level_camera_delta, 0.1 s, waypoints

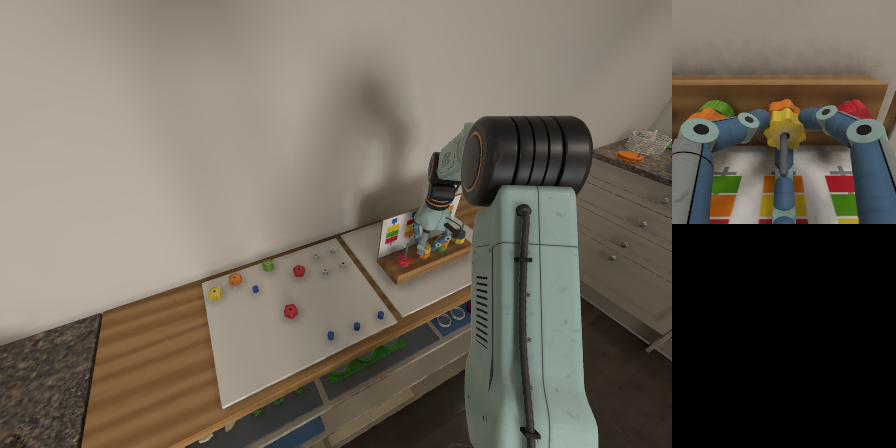R 259 567 588, 0 100 0, -100 0 6, 30, tips 0 -22 146, 20 11 146, -20 12 146. Base. Head -27 39. Camera 662, 0 63 77, 100 0 0

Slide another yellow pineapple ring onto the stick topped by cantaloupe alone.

R500500500500500500504t500496500i502502500m497501500 B500500500
